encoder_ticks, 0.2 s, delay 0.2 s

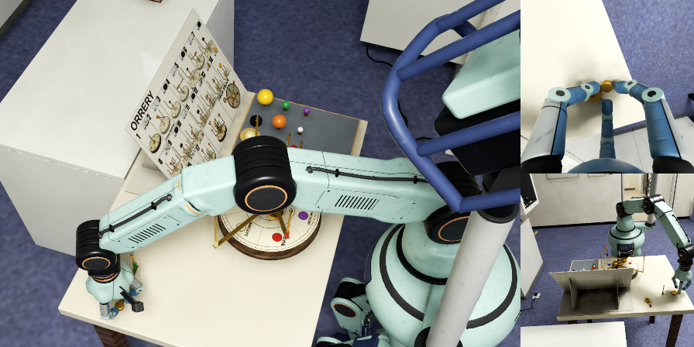R joints -29 59 61 -4 54 -8, 548 319 35, -1 0 -100, 77 64 0, 26, tips 0 -21 146, 18 10 146, -18 11 147. Torso joints 277. Base. Camera 113 698 1265, 19 -54 -82, -92 -38 4
1720,2719,2740,2000,2658,1952,26,0,-21,146,18,10,146,-18,11,147,277,0,0,2048

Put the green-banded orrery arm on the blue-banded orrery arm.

1721,2726,2742,2000,2648,1951,27,0,-21,147,18,10,147,-18,11,147,277,0,0,2048
